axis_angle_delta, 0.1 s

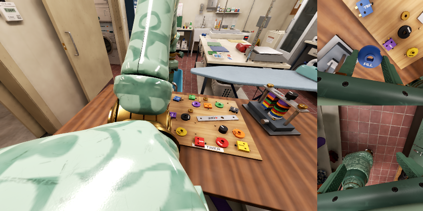R 444 -281 175, 0 0 -100, 0 -100 0, 110. L 215 665 171, -2 -9 -100, 29 -95 8, 51. Base. Head 83 38. Camera 96 86 475, 9 78 -62, 99 -12 0

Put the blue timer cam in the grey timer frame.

right position: 0.0 0.0 0.0
left position: -5.4 2.1 2.6; rotation: -0.07 0.14 0.99 15.4; gripper: 4.7
base: 0.0 0.0 0.0
head: -0.1 0.0
